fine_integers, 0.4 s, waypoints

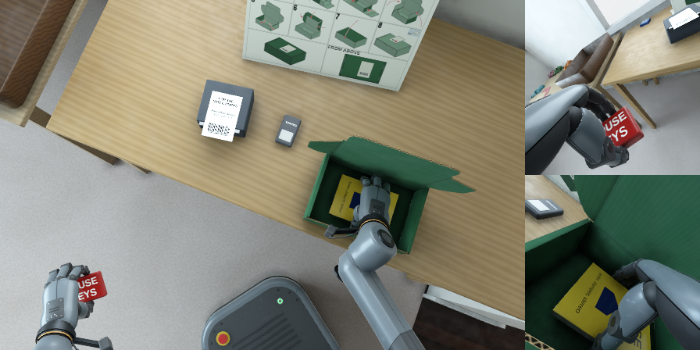R 298 -431 786, 2 -3 -100, 62 -78 3, 96, tips 17 -18 120, 29 105 123, 6 103 125, -18 103 121. L 466 198 913, 8 -3 -100, -96 26 -8, 50, tips 16 -12 124, 26 -78 125, 6 -79 125, -15 -79 121. Base. Camera 336 -167 1888, 14 -8 -99, -54 -84 0
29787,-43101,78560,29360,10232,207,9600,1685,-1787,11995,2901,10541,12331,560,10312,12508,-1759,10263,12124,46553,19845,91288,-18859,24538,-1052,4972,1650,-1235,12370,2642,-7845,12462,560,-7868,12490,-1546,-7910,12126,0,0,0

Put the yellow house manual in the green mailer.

29813,-43097,77717,29353,10230,211,9079,1569,-267,12471,2999,9920,12535,560,9596,12533,-1765,9732,12224,46519,19865,91339,-18857,24537,-1056,3464,1763,-3331,12071,2741,-6739,12370,560,-7139,12345,-1745,-7690,12093,2,0,2
